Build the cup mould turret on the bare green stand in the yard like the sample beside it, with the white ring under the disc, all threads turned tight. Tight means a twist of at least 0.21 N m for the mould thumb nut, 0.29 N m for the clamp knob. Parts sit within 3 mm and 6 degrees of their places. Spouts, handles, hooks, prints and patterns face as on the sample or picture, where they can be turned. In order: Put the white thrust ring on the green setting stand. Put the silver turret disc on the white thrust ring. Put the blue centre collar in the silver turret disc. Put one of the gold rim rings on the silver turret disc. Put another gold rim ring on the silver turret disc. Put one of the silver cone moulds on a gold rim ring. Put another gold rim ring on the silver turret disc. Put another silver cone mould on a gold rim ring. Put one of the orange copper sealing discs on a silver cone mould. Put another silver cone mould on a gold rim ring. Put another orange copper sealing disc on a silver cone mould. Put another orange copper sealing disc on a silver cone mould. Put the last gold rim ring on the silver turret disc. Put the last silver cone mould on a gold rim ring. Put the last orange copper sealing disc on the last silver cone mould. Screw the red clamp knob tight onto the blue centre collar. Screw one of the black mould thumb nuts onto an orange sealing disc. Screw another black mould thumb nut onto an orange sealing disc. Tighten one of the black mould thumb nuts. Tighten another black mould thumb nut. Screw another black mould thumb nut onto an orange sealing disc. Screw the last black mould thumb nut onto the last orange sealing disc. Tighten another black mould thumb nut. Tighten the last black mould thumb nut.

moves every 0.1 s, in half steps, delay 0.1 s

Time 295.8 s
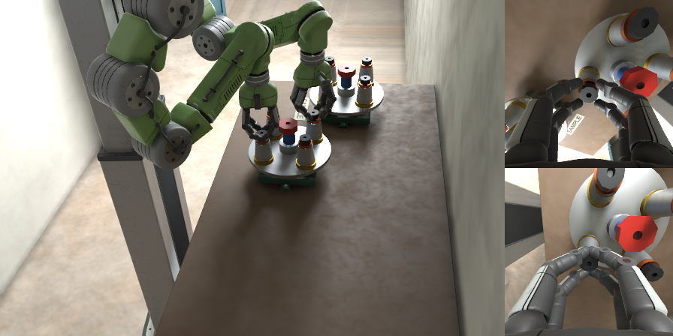C539 R487706534500600500600500497000t519495646i518505646m482506646r482495646e437671483 L521706554500600500405500469016t518516646i518484647m482484647r482517646e459668592

R498500501500496500500t499490500i500509500m500508500r500491500 L500498500500492500500t500496500i500505500m500505500r500496500
R498500501500490500500t499488500i500512500m500511500r500489500 Lt500496500i500505500m500505500r500496500
R498498501500470500500t499488501i500512501m500512501r500488501 Lt500496500i500505500m500505500r500496500
R498498501500446500500t500495501i500508501m500508501r500490501 Lt500496500i500505500m500505500r500496500
R500498500500418500500i500503501m500502501r500497501e495478494 L497500500502502499500t500495500i500501500m500501500r500501500e502510499
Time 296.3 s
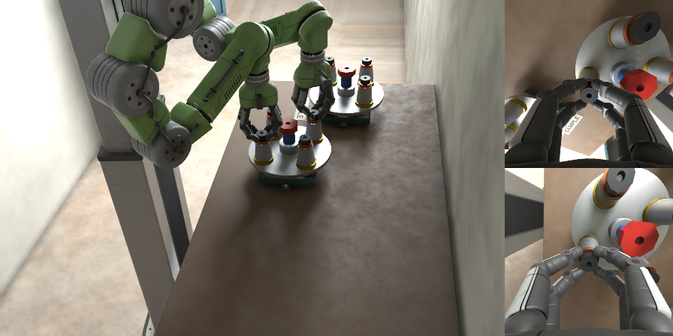C539 R487706534500600500598500518019t518482646i518517646m482518646r482483647e437670483 L521706554500600500406500466004t518510647i518490647m482490647r482512647e459668592

R500498500500396500500t500501500i500500501 L497500500502508499500t500498499i500504498m500504498r500496498
R499498498500386500500i500499500r500502500 L497500500500528500500t500495497i500510495m500509495r500490496
R497500500500384500500 L498500501500554500500i500511495m500511495
R498500501502384499500 L500500500500586500500i500508497
R498500501502384499500 L497498500500608500500t500495498i500509496m500509496r500492497
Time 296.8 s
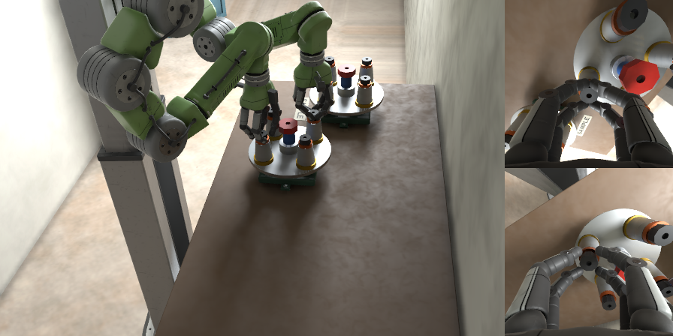C539 R487706534500600500540500591018t518483647i518517647m482517647r482483647e435665481 L521706554500600500400500501000t518507645i518494645m482494645r482508645e459668592

R497500500500384500500 L497498500500618500500i500509496m500509496
R497500500500384500500 L497498500500620500500t500494498i500511496m500510496r500490496
R498498501500384500500e500494500 L497498500500622500500t500494497i500511495m500511495
R500498500500384500500e500504500 L497498500500622500500r500489495
R498500501499384498500 L498498501500622500500t500493497i500512495m500511495
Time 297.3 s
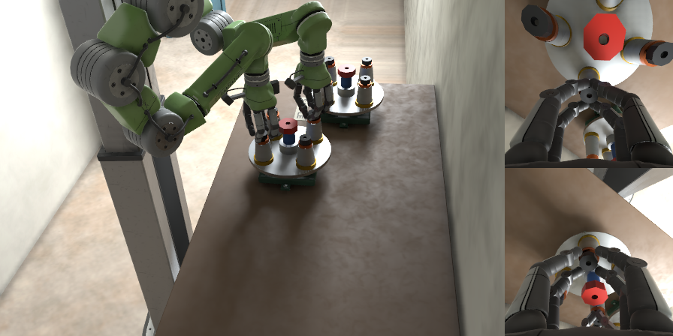C539 R487706534500600500443500582018t518483647i518517647m482517647r482483647e435662481 L521706553500600500452500588000t519507645i518494646m482495645r482507645e457662593

R497500500499384498500e499498498 L498498501500620500500e497488503
R497500500500384500500e500504500 L498498501500620500500
R498498501500384500500 L498498501500622500500
R498498501500384500500e500500500 L498498501500622500500e498488501
R498500501500382500500e500504500 L498498501502622499500e500502500
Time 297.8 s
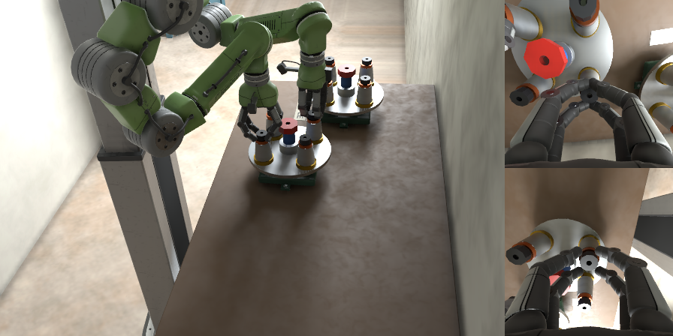C539 R487706534500600500400500494018t518483647i518517647m482517647r482483647e435661480 L520706553500600500553500585000t519505645i518495645m482496645r482506645e457659593

R500500500500384500500e500506500 L498498501502620499500
R500498500500384500500e500500500 L500498500500620500500e498492501
R498500501500384500500e500500500 L500498500500622500500e500498500
R498500501500382500500e500500500 L500498500500622500500e500506500
R500500500500382500500e500502500 L500498500500622500500e502506499
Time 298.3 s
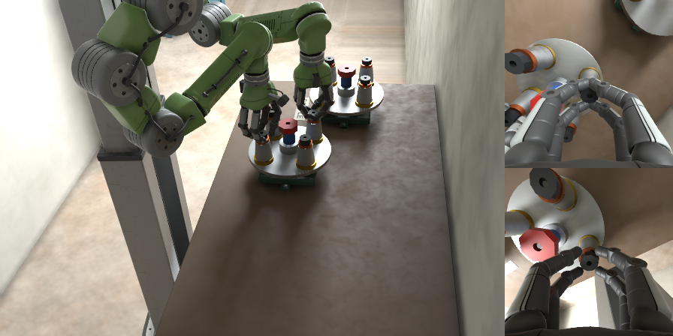C539 R487706534500600500454500411018t518483647i518517647m482517647r482483647e435662481 L520706554500600500600500494000t519505645i518495645m482496645r482506645e457658594

R500498500500384500500e500504500 L500498500500622500500
R500500500500384500500 L500498500500622500500
R500498500500384500500e499496498 L502498499500622500500e500494500
R499500498500390500500 L500498500500622500500e502508499
R499500498500402500500e499504498 L500498500500620500500
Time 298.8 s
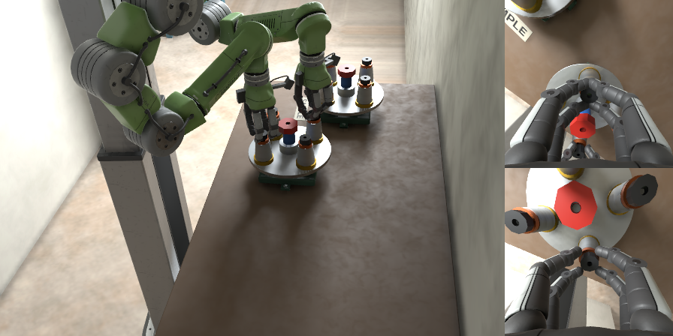C539 R487706534500600500550500414018t518483647i518517647m482517647r482483647e435661481 L520706554500600501543500410000t519505645i518495646m482496645r482506645e456658594

R500500500500428500500 L500498497498620501500e500498500
R500500500500458500500 L499498498498620501500e500502500
R500498500500482500500 L499498498500616500500
L499498498500604500500
R497500500 L499498498500574500500e502496499
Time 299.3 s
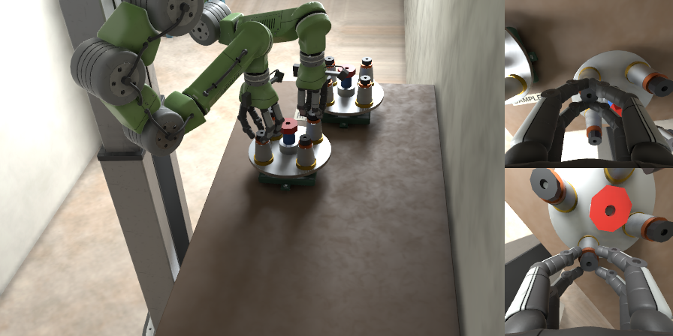C539 R487706534500600500578500437018t518483647i518517647m482517647r482483647e435661481 L521707554500600500446501416000t519505645i518495646m482496645r482506645e456656594

L499498498500544500500
L499498498500518500500
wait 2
L499498498500500500500
hold
R500500497
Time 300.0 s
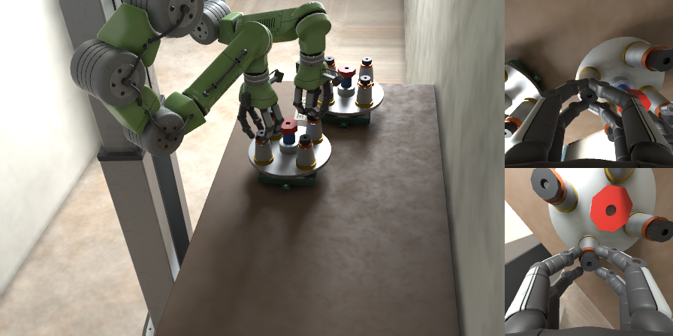C539 R487706534500600500577500437018t518483647i518517647m482517647r482483647e435661481 L521707554501600500430501428000t519505645i518495646m482496645r482506645e456657594

hold
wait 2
Rt500505500i500495500m500494500r500506500 Lt499497498i500508496m500507496r500493497
R499498498500502500500 L499498498500496500500t499506501i500497499m500496500r500503500
Rt500505500i500495500m500494500r500506500 L499498498500494500500t499516502i500484501m500483502r500515502
R499500498500502500500t500505500i500495500m500494500r500506500 L499498498500488500500t499519502i500480502m500480502r500519502
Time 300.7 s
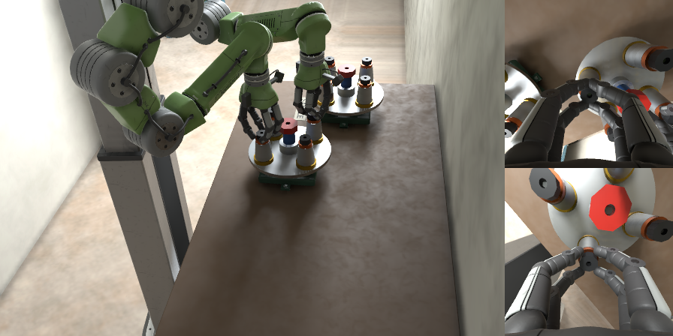C539 R487706534500600500577500436010t518487647i518513647m482513647r482487647e435661481 L521707554501600500431501427000t519508645i518494645m482494645r482507645e456657594

R499500498500504500500t500505500i500495500m500494500r500506500 L499498498500468500500t500516501i500480501m500479501r500519501
Rt500505500i500495500m500494500r500506500 L497502500500444500500t500507500i500490500m500489500r500510500
R500500500500504500500t500506500i500495500 L498502501500416500500i500497500m500496500r500503500
R500500500500506500500t500503499i500497499m500497499r500504499 L500500500500394500500
R499500498500526500500t500507497i500492497m500491496r500510496 L500500500500382500500m500501500
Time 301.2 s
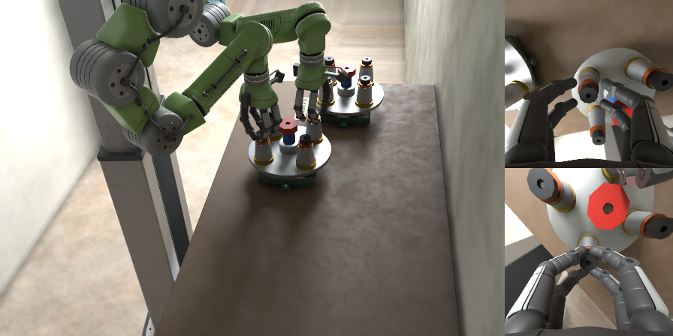C539 R487706534500600500575500434001t519492648i518508647m482507648r482492648e435662481 L520706554500600500471500404035t519525647i518474647m482474647r482526646e457660593

R499500498500552500500t500509496i500488495m500487494r500514494 L500500500500378500500
R500500500500582500500i500488495m500487494 L500500500500378500500
R500500500500604500500t500510496i500488495m500487495r500513494 L500500500500378500500
R500500500500614500500t499508496i500490495m500489495r500511495 L497500500500378500500
R500500500500616500500t499509496i500489495m500488494r500512494e503512503 L499500498500380500500e503512497
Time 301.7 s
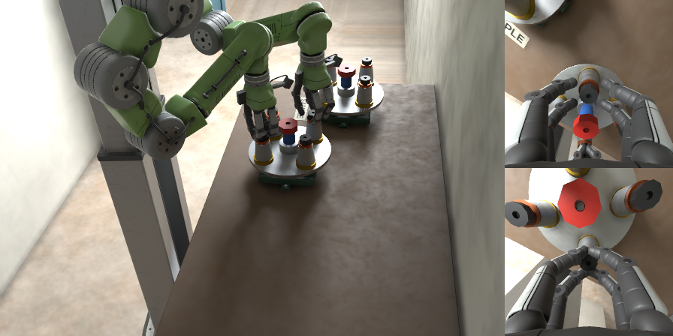C539 R487706534500600500522500402000t519493647i518506646m482504647r482496647e435666481 L521707554500600500570500429035t519525647i518475647m482474647r482525647e458666593

R500500500500618500500t499510495i500487494m500487493r500513493e501500502 L500500500500380500500e502504499
R500500500499618498500r500514493e499494498 L500500500500378500500e500498500
R500498500499616498500 L500500500500378500500
R502498499500616500500 L500500500500380500500e500498500
R502500499500616500500 L500500500500380500500e498496501
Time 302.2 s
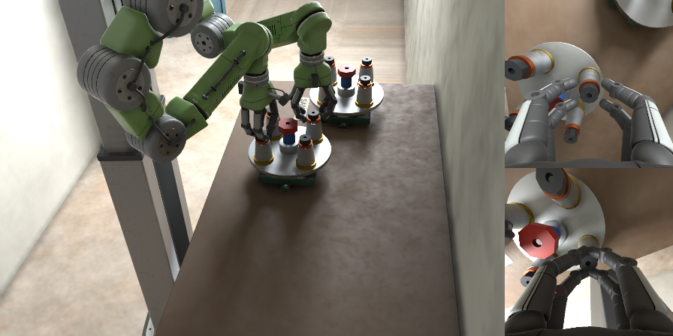C539 R487706534500600500428500431000t519494647i518506646m482503646r482496647e436667481 L521707554500600500596500527035t519525647i518475647m482474647r482525647e458667592

R502500499500616500500e503510503 L497500500500378500500e498494501
R502498499500616500500e500500500 L499500498500378500500e500498500
R500498497500618500500e500496500 L502498499500378500500e500496500
R500500497500618500500e500500500 L500500500500378500500e502496499
R500500497500616500500e500498500 L499498498500378500500e500496500
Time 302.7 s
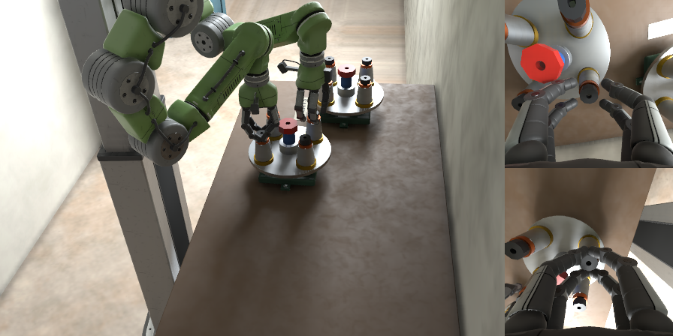C539 R487706534500600500403500526000t519494647i518506646m482504646r482497646e436669482 L521707554500600500522500597035t519525647i518475647m482474647r482525647e458665593

R500498497500616500500e500494500 L499500498500380500500
R500500497500616500500e500494500 L499500498500380500500e502510499
R500500497500616500500e499494498 L500500500499378498500e500504500
R499498498500616500500e499494498 L500498500499378498500e498498501
R499498498500616500500 L498500507500380500500
